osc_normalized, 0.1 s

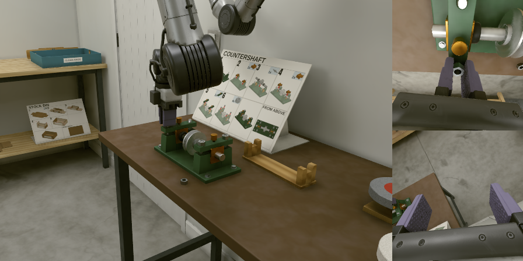R 593 -162 454, 25 72 -64, 94 -34 -1, 94. L 195 86 107, 0 0 -100, -99 13 0, 16. Base. Camera -651 594 437, 76 -55 -34, -58 -81 2

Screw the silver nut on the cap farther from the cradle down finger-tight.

[0.000, 0.000, 0.000, 0.000, 0.000, 0.000, -1.00, 0.002, 0.002, 0.000, 0.000, -0.002, -0.054, 1.00, 0.000, 0.000, 0.000]
